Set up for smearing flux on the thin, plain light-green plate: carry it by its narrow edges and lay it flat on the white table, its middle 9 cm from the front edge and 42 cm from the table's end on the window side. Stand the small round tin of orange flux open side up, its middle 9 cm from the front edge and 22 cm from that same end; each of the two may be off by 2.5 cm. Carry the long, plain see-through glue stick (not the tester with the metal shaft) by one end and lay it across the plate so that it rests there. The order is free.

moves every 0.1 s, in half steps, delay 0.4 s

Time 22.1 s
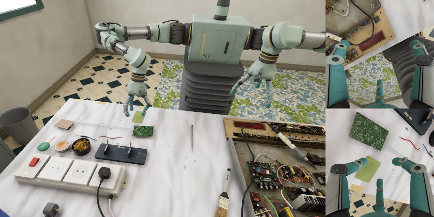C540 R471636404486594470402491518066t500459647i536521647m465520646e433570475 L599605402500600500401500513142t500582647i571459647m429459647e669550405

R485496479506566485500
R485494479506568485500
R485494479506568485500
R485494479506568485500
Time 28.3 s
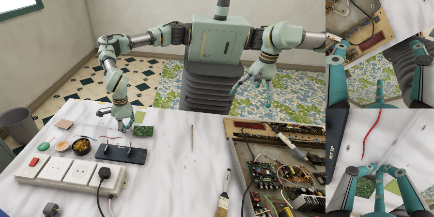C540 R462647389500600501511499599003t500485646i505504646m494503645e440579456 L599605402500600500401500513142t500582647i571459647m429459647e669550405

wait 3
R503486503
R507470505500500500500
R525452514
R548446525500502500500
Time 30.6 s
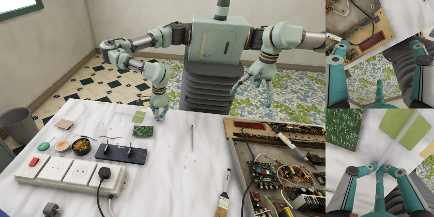C540 R500646408500600500515500599003t500485646i504504645m494503645e444582450 L599604402500600500401500513142t500582647i571459647m429459647e669550405

hold
Rt500516491i482488485m519489485
Rt500498498i502500496m500500497
Rt500479501i525513502m476514502
Rt500476501i532517502m468519502
Rt500474501i530517503
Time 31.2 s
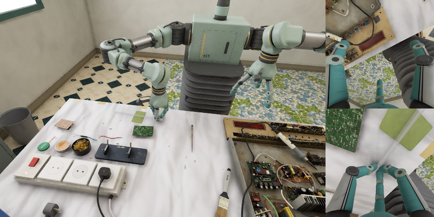C540 R500646408500600500515500599003t500485646i504504645m494503645e444582450 L599604402500600500401500513142t500582647i571459647m429459647e669550405

R501496503t500486500
Rt500494500m493504500
hold
hold
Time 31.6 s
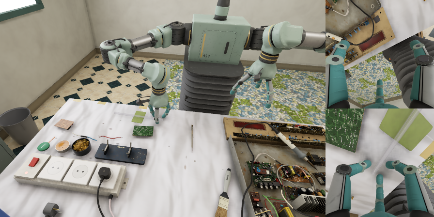C540 R500646408501600500515500599050t500465647i527515647m473516647e444582450 L599604402500600500401500513142t500582647i571459647m429459647e669550405

hold
R500486500
R500470500
R485454494500498504500
R458446481504490512500
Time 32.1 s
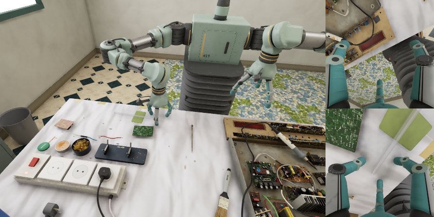C540 R500646408501600500515500599073t500455647i539522647m462522647e444582451 L599604402500600500401500513142t500582647i571459647m429459647e669550405

R424452464505484519500
R397466451507478526500
R380480444508474529500
R375488442509472532500
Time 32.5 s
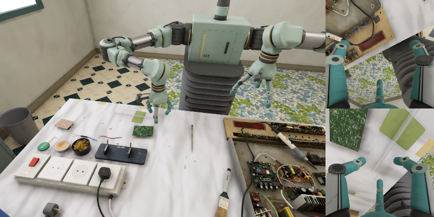C540 R498641408499600500515500599074t500455647i539522647m462522647e443580451 L599604402500600500401500513142t500582647i571459647m429459647e669550405

R373490441508472533500
R375490442506472533500
R374488444506470533500
R375488442506470533500
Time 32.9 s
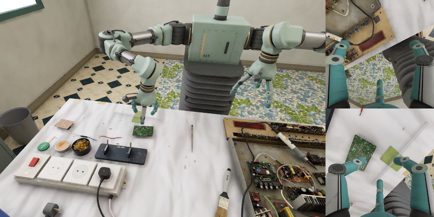C540 R480636399484599504502496600074t500455647i539522647m462522647e443572450 L599604402500600500401500513142t500582647i571459647m429459647e669550405

R373488441506470533500
R373490441506472533500
R373490441506472533500
R375490442508472533500
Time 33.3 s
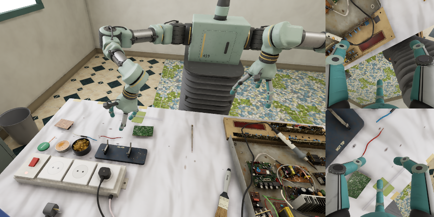C540 R457634388465593504485490598074t500455647i539522647m462522647e445567448 L599605402500600500401500513142t500582647i571459647m429459647e669550405

R375490442508470533500
R374490444506470533500
R378492445506470533500
R383498447507472531500
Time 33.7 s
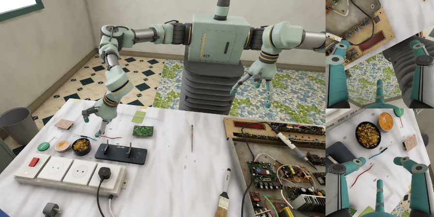C540 R433633377447585501472481594074t500455647i539522647m462522647e448565444 L599604402500600500401500513142t500582647i571459647m429459647e669550405

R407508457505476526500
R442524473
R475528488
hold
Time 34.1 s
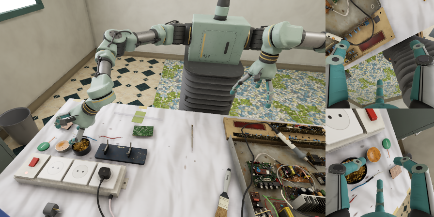C540 R410631367432573495461470587074t500455647i539522647m462522647e451568439 L599604402500600500401500513142t500582647i571459647m429459647e669550405

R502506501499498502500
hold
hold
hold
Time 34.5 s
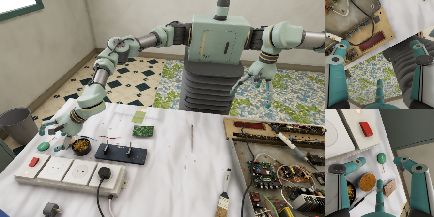C540 R400635361427567490457465583074t500455647i539522647m462522647e455575435 L599604402500600500401500513142t500582647i571459647m429459647e669550405

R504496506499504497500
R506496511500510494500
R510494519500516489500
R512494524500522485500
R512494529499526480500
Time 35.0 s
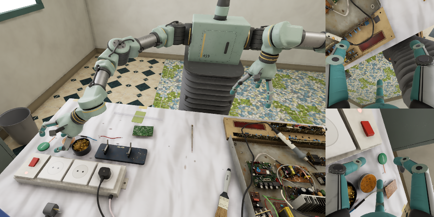C540 R400635361426567490456465583074t500455647i539522647m462522647e455576435 L599604402500600500401500513142t500582647i571459647m429459647e669550405

R512494529499526480500
R511496526500522483500
R510496519500514489500
R506496511500508494500
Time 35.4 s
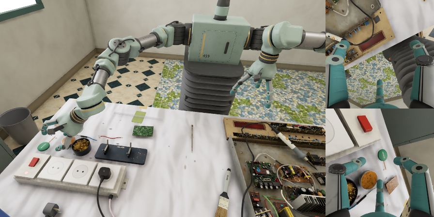C540 R401635364430571496461467586074t500455647i539522647m462522647e456575434 L599604402500600500401500513142t500582647i571459647m429459647e669550405

hold
hold
hold
hold
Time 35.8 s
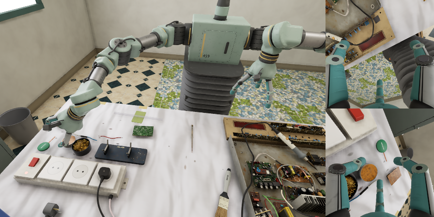C540 R403636368438578505470471591074t500455647i539522647m462522647e457575433 L599604402500600500401500513142t500582647i571459647m429459647e669550405

R502496505
R502504505
R502520505502500501500
R502532505
R503534503
R502524505
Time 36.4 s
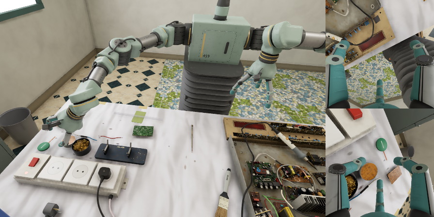C540 R403636369439579506471471591074t500455647i539522647m462522647e458574432 L599604402500600500401500513142t500582647i571459647m429459647e669550405

R503512503
hold
hold
hold
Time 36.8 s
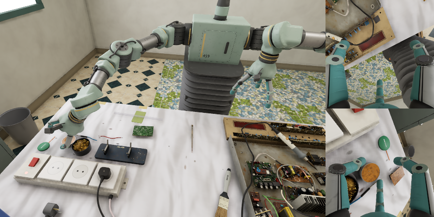C540 R403641369438579507471470591074t500455647i539522647m462522647e458578432 L599604402500600500401500513142t500582647i571459647m429459647e669550405

hold
hold
hold
R505494504
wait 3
Rt500508500m505497500
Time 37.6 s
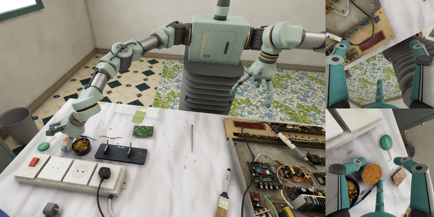C540 R403643369438579506471470591074t500455647i539522647m462522647e459579431 L599604402500600500401500513142t500582647i571459647m429459647e669550405

Rt500504502m503498502
Rt500504502
Rt500504502m503498502
Rt500504502
Rt500504501m503498501
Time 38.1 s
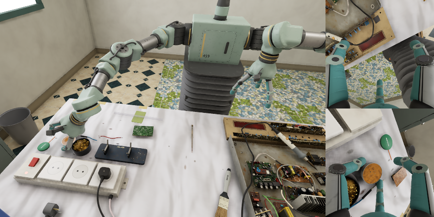C540 R403642369438579506471470591072t500457647i539522647m462522647e459579432 L599604402500600500401500513142t500582647i571459647m429459647e669550405

Rt500504501m503498501
Rt500504501
Rt500505501m502497501
Rt500505501m502496501
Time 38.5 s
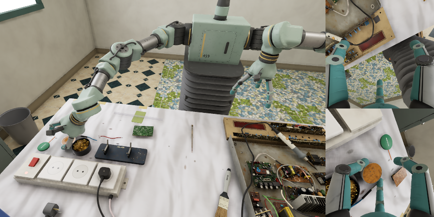C540 R403642369438579506471470591066t500463649i539522647m466520649e459579432 L599604402500600500401500513142t500582647i571459647m429459647e669550405

Rt500505501m501495501
Rt500506500
hold
R500496504
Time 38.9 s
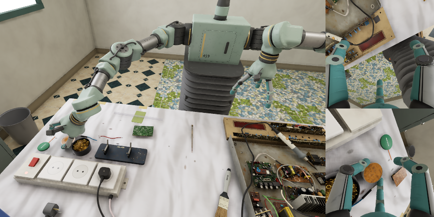C540 R403642369438579506471470591064t500465651i539522647m466521651e459579432 L599604402500600500401500513142t500582647i571459647m429459647e669550405

R502484505
R503468508
R512452524
R521446549
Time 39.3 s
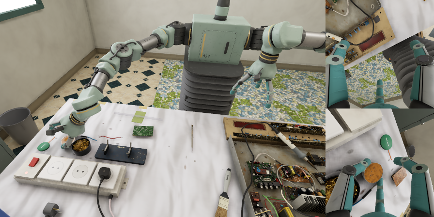C540 R403642369438579506471470591063t500467652i539522647m465521652e459579431 L599604402500600500401500513142t500582647i571459647m429459647e669550405

R536460579
R543478599
R547494609
R549498614
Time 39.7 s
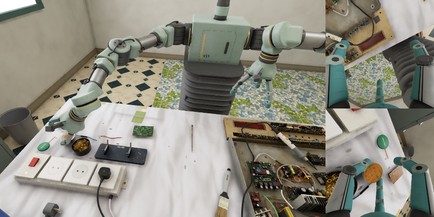C540 R404637371438578506471470591064t500467652i539522647m464520652e456575434 L599605402500600500401500513142t500582647i571459647m429459647e669550405

R551500615
R551498615
R551500615
R550502612
